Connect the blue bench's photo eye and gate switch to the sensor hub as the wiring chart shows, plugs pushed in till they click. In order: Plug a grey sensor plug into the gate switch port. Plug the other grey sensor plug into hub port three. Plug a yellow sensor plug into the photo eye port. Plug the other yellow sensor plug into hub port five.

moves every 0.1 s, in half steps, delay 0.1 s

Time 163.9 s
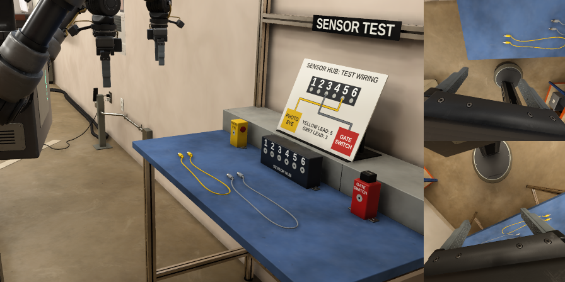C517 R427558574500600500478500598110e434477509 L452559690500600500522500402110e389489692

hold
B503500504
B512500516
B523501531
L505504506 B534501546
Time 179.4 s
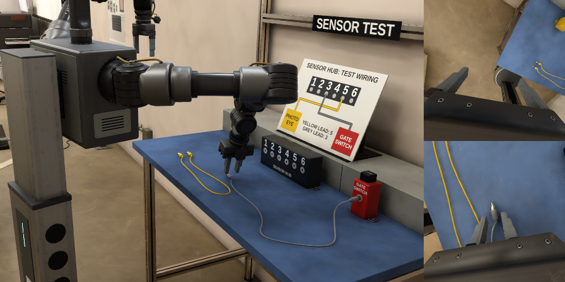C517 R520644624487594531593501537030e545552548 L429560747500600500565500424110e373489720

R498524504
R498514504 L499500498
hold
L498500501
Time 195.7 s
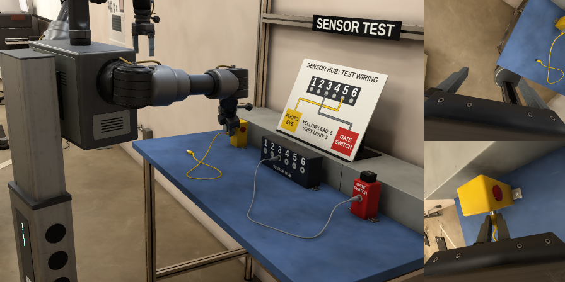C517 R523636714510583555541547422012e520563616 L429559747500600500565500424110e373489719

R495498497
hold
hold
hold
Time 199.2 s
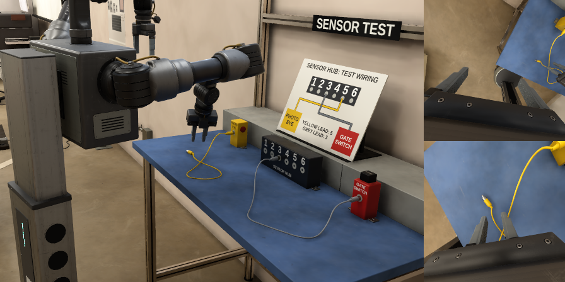C517 R489633677486594532597506525030e528545606 L429560747500600500565500424110e373489719

R485504484502480493500
R494502492500492497500
hold
hold
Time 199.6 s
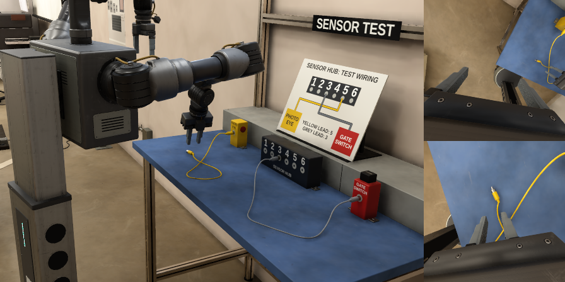C517 R485633673486594531591500541030e528544606 L429560747500600500565500424110e373489719

R500502503500498500500
R498514520500490500500
R496528537501482502500
R492536547501476502500
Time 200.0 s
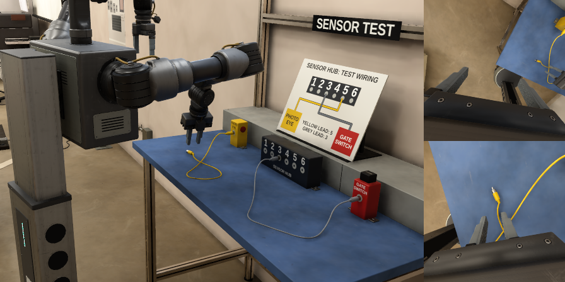C517 R485635674485594530590500544030e527545607 L429559747500600500565500424110e373489719

R491540550500474500500
R491540543502478499500
R492540532503484500500
R492538519
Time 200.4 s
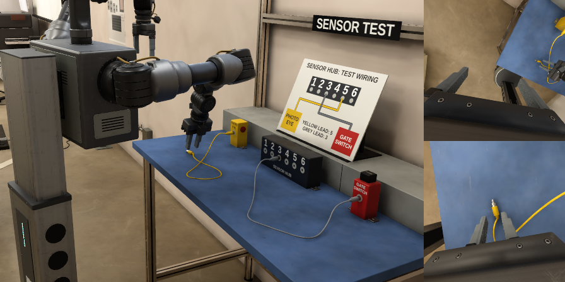C517 R483643684480594527581500559030e522551615 L429560747500600500565500424110e373489719

R495532509500498500500
R498518504
R498506501
hold
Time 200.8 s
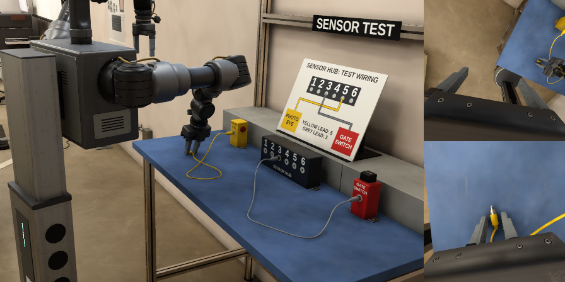C517 R482649687478594527579500562030e519556618 L429559747500600500565500424110e373489719

R500500500500500500470
hold
hold
hold
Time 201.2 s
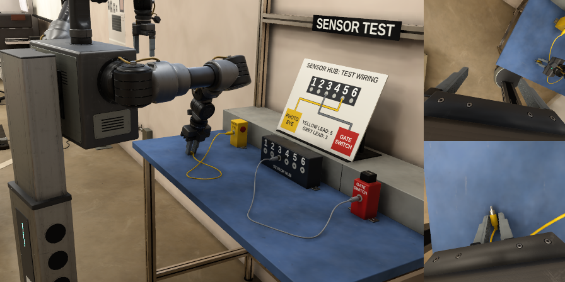C517 R482649687479594527579500562014e519556618 L429560747500600500565500424110e373489719

hold
hold
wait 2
R508476488500508500500
R518452478500514500500
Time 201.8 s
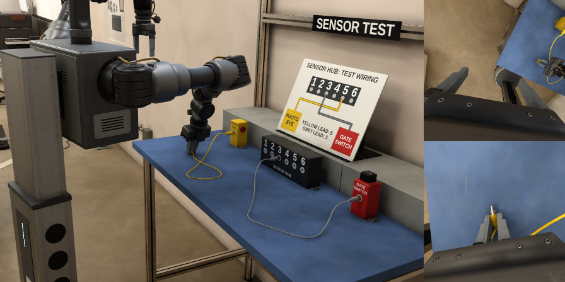C517 R482649687479594527579500561013e519556618 L429560747500600500565500424110e373489719

R531430465500522500500e535444457
R541424449500530500500
R558438431500542500500
R571462416500552500500
